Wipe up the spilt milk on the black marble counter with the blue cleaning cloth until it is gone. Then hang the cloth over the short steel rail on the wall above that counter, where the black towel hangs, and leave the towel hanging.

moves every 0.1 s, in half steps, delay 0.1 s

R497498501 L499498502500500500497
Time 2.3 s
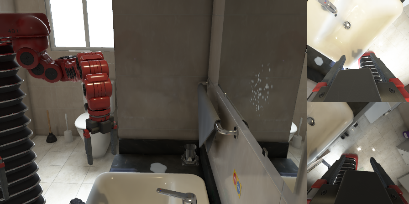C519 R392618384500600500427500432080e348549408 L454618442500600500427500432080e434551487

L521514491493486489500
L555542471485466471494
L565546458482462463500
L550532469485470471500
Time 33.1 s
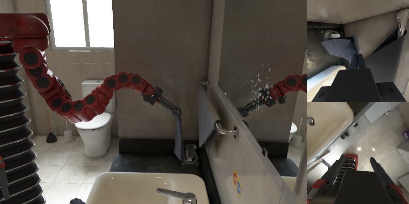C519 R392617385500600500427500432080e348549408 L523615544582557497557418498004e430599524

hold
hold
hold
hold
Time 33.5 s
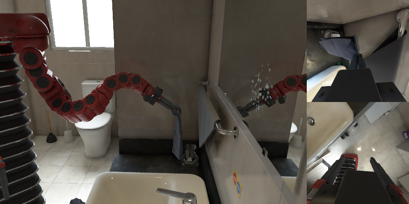C519 R392617385500600500427500432080e348549408 L523615544582557497557418498004e430599524

hold
hold
hold
hold
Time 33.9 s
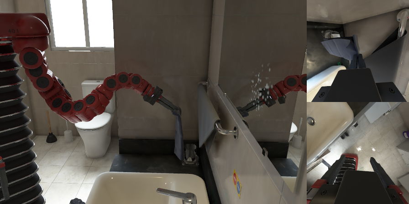C519 R392617385500600500427500432080e348549408 L523615544582557497557418498004e430599524

hold
hold
hold
hold
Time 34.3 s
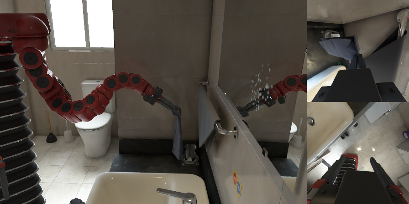C519 R392617385500600500427500432080e348549408 L523615544582557497557418498004e430599524

hold
hold
hold
hold
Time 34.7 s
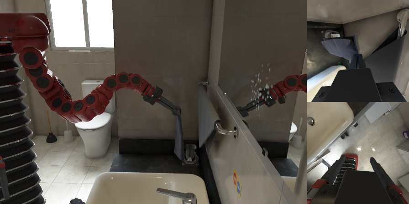C519 R392617385500600500427500432080e348549408 L523615544582557497557418498004e430599524

hold
hold
hold
hold
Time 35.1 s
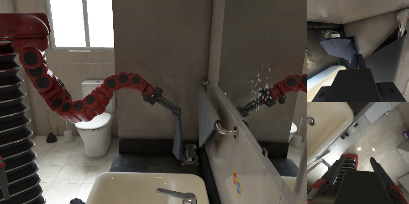C519 R392617385500600500427500432080e348549408 L523615544582557497557418498004e430599524

hold
hold
hold
hold
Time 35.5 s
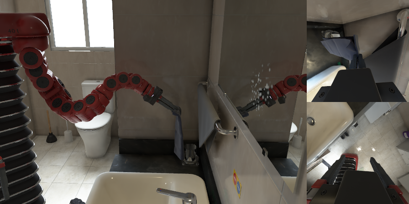C519 R392617385500600500427500432080e348549408 L523615544582557497557418498004e430599524

hold
hold
hold
hold
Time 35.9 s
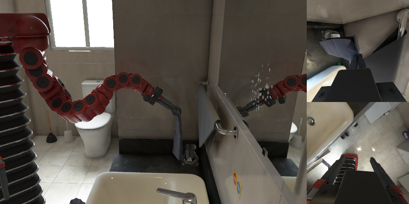C519 R392617385500600500427500432080e348549408 L523615544582557497557418498004e430599524

hold
hold
hold
hold
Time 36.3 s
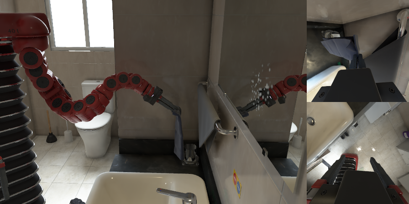C519 R392617385500600500427500432080e348549408 L523615544582557497557418498004e430599524

hold
hold
hold
hold
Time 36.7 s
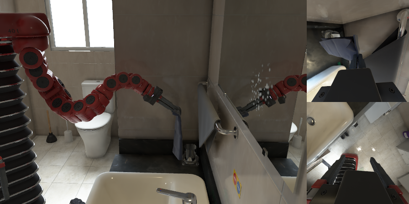C519 R392617385500600500427500432080e348549408 L523615544582557497557418498004e430599524

hold
hold
hold
hold
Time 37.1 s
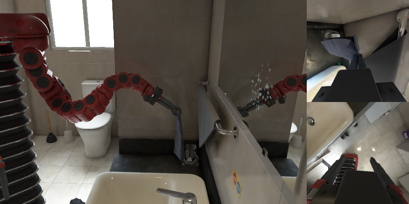C519 R392617385500600500427500432080e348549408 L523615544582557497557418498004e430599524

hold
hold
hold
hold
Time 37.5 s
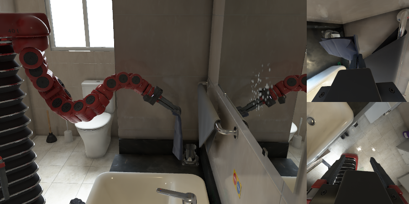C519 R392617385500600500427500432080e348549408 L523615544582557497557418498004e430599524

hold
hold
hold
hold
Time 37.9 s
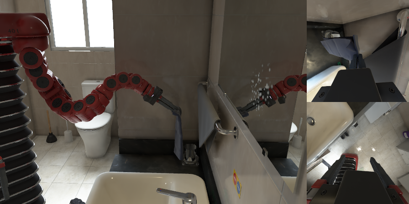C519 R392617385500600500427500432080e348549408 L523615544582557497557418498004e430599524

hold
hold
hold
hold
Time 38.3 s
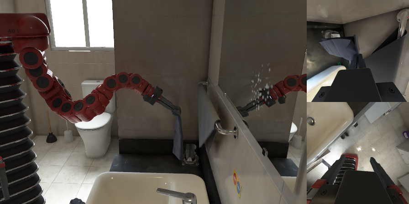C519 R392617385500600500427500432080e348549408 L523615544582557497557418498004e430599524

L499468504500500494500
L500434504500500487500
L502394505499500478500
L502370505499500474500
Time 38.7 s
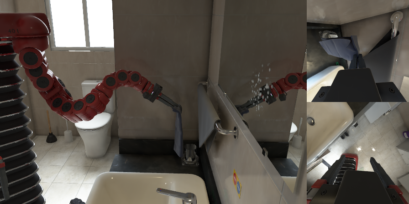C519 R392617385500600500427500432080e348549408 L524608545584554497554416498004e431597524

L502354507498500470500
L503346510499500468500
L504344508499500468500
L502346505499500468500
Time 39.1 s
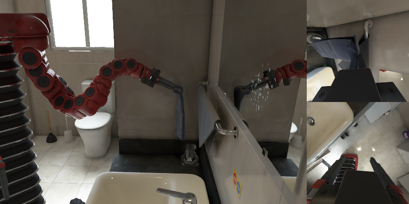C519 R392617385500600500427500432080e348549408 L524585546592540497540408499004e432590523

L502342507499500468500
Re503500499 L501342509499500468500e520450514
L501342509497500467500e523452519
L501340509498500465500
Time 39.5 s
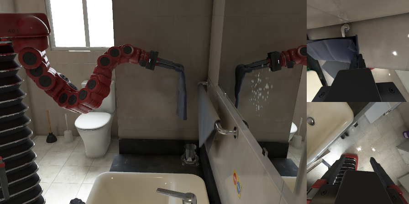C519 R392618385500600500427500432080e348549408 L525560547597524497524403499004e435580524

L499342508498500465500
L499342508500500466500
L509346505500500466500
L523354506499500463500e536464554
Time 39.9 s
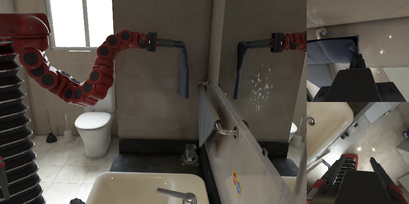C519 R392617385500600500427500432080e348549408 L526534548600506497506400500004e439571528

L550378504499502468500
L576416502499502474500
L596452501499502478500
L603480498498502482500
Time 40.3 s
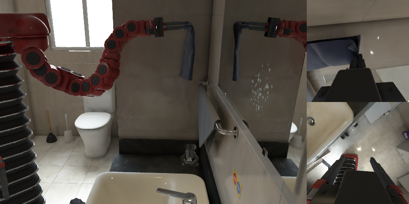C519 R392617385500600500427500432080e348549408 L538514548599489497489401500004e447564541

L597496497499502487500
L585504500500502489500
L568506502
L552508502500502496500
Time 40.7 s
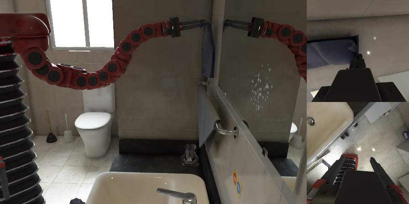C519 R392617385500600500427500432080e348549408 L554513548599483497483401500004e453562550

L538520501498502499500
L527534502499502504500
L515546499500500506500
L504556500501500509500
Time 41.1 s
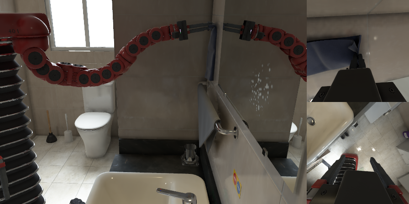C519 R392617385500600500427500432080e348549408 L560517548599484496484401501004e455562552

L498562499501500509500
L498564499500500511500
L498566499500500511500
L498566499500500511500
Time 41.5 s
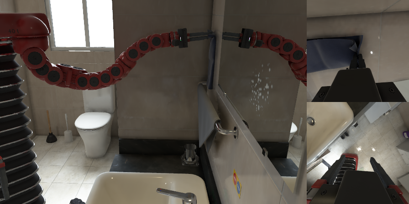C519 R392617385500600500427500432080e348549408 L560528548599490496490401500004e455567551

L497566501500500511500
L497566501500500511500e488528493
L497568501500500513500
L497564501500500513500
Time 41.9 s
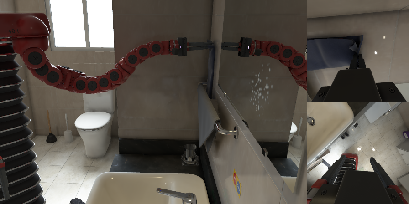C519 R392617385500600500427500432080e348549408 L560541548600496496496400500004e452574549

L498564499500500511500
L497564501502500511500
L496566500500500513500
L489564500500500513500
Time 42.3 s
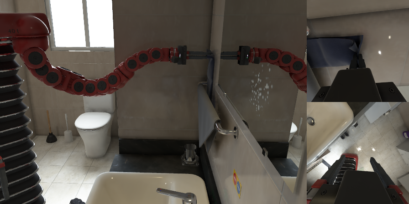C519 R392617385500600500427500432080e348549408 L560550548600502496502400500004e451578548

L470558500
L449550500
L431546502500500504500
L420540502
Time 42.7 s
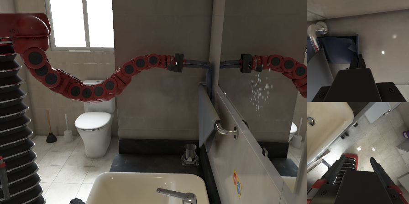C519 R392617385500600500427500432080e348549408 L555561548600506495506400500004e448585544

L417542506
L415542505
L417546506
L421552505
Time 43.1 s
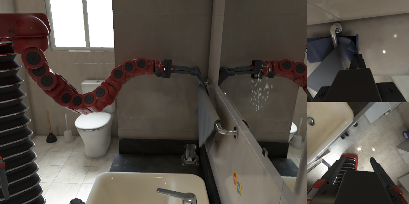C519 R392617385500600500427500432080e348549408 L540569548600507495507400500004e437594533

L433560503501498503500e448538455
L446570501e451544465
L463578503
L478586502
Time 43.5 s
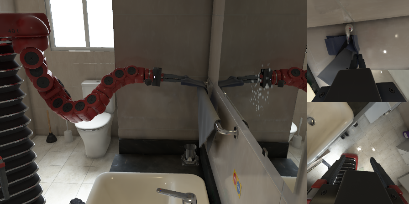C519 R392617385500600500427500432080e348549408 L530580549600508496508400500004e429602527

L493590502
L504590501
L522584499
L535580498
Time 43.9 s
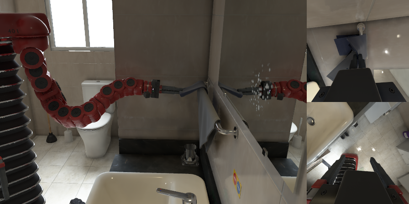C519 R392617385500600500427500432080e348549408 L531595548600508496508400499004e425612528

L542566501
L540556500
L527534502
hold
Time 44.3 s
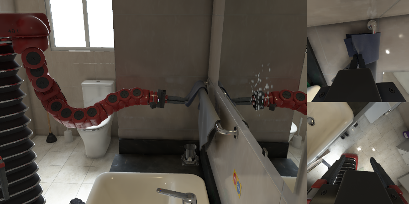C519 R392617385500600500427500432080e348549408 L538605548600508496508400499004e426616531

L502504501
hold
hold
hold
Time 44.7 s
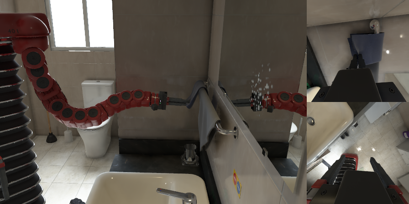C519 R392617385500600500427500432080e348549408 L539606548600508496508400499004e427617533

hold
L497498501
hold
hold
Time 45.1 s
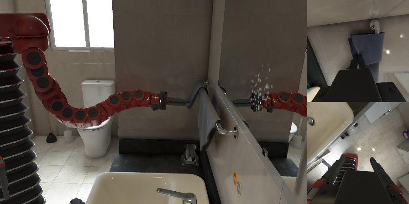C519 R392617385500600500427500432080e348549408 L539606548600508496508400499004e427617533

hold
hold
hold
hold
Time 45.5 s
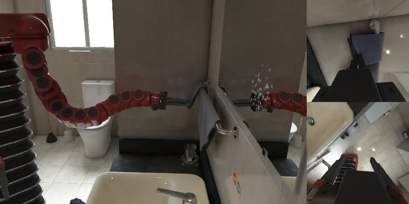C519 R392617385500600500427500432080e348549408 L539606548600508496508400499004e427617533

hold
hold
hold
hold
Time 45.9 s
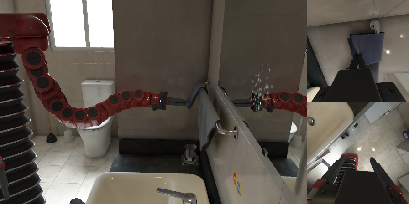C519 R392617385500600500427500432080e348549408 L539606548600508496508400499004e427617533

hold
hold
hold
hold
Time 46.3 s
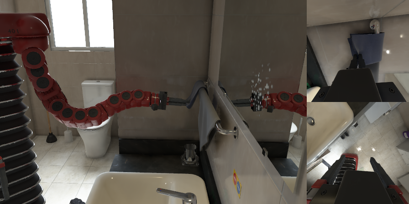C519 R392617385500600500427500432080e348549408 L539606548600508496508400499004e427617533

hold
hold
hold
hold
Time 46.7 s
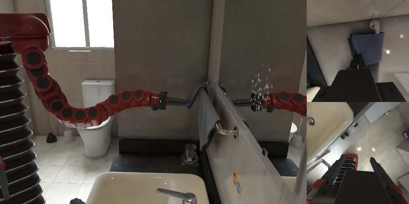C519 R392617385500600500427500432080e348549408 L539606548600508496508400499004e427617533

hold
L495498502499500502513
L493496502499500502530
L490494503
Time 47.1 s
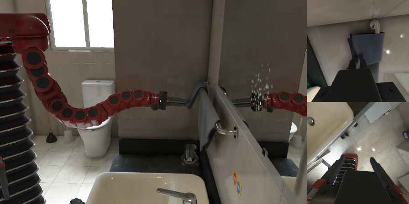C519 R392617385500600500427500432080e348549408 L538606548600509496509400500016e427617533

L489494502500500500517
L478496502499500502500
L461498503500500504508
L437500504501500509500
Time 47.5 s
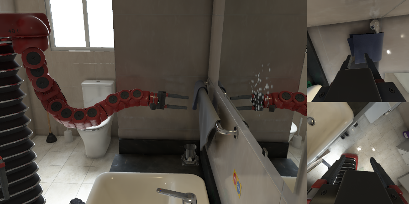C519 R392617385500600500427500432080e348549408 L535606549599510496510401500048e425617531

L418500502501500515507
L404498499501500522500
L400502495502500530504
L407504493501498532500
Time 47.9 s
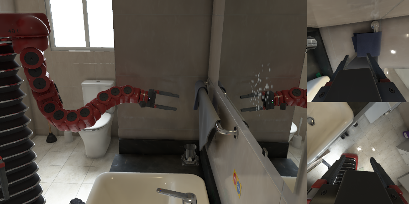C519 R392617385500600500427500432080e348549408 L521606548598521496521402499059e418614524

L424502493500498530500
L451502495499498521500
L475500499
hold
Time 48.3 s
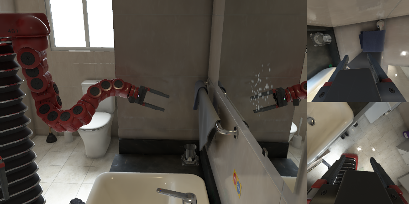C519 R392617385500600500427500432080e348549408 L511607547594533497533406499059e416610520

hold
hold
hold
hold
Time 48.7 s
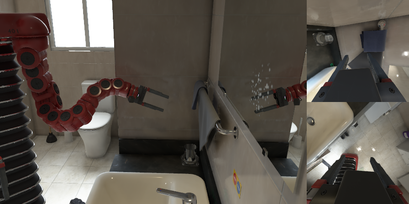C519 R392617385500600500427500432080e348549408 L511607547594534497534406499059e416609520

hold
hold
hold
hold
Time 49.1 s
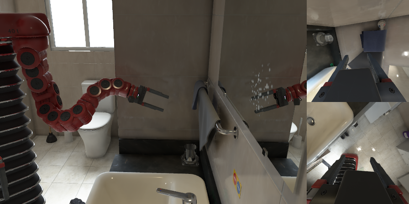C519 R392617385500600500427500432080e348549408 L511607547594534497534406499059e416609520

hold
hold
hold
hold
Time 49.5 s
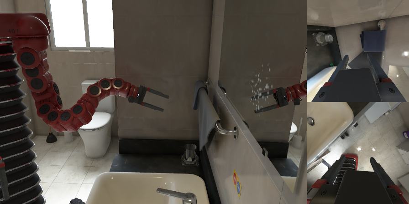C519 R392617385500600500427500432080e348549408 L511607547594534497534406499059e416609520

hold
hold
hold
hold
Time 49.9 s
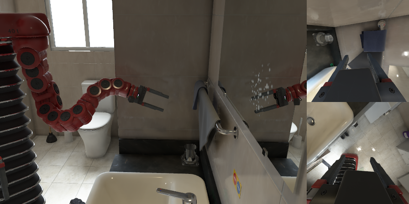C519 R392617385500600500427500432080e348549408 L511607547594534497534406499059e416609520

hold
hold
hold
hold
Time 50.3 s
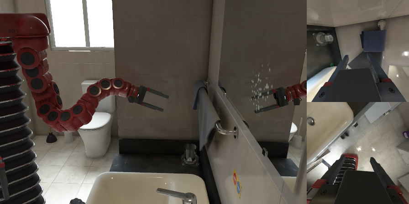C519 R392617385500600500427500432080e348549408 L511607547594534497534406499059e416609520

hold
hold
hold
hold
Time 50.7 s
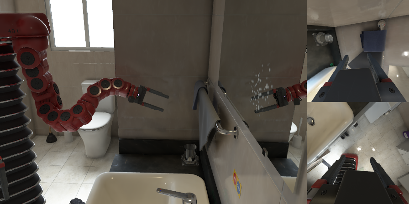C519 R392617385500600500427500432080e348549408 L511607547594534497534406499059e416609520

hold
hold
hold
hold
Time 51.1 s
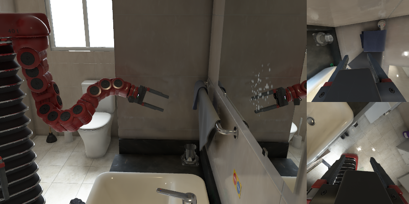C519 R392617385500600500427500432080e348549408 L511607547594534497534406499059e416609520

done
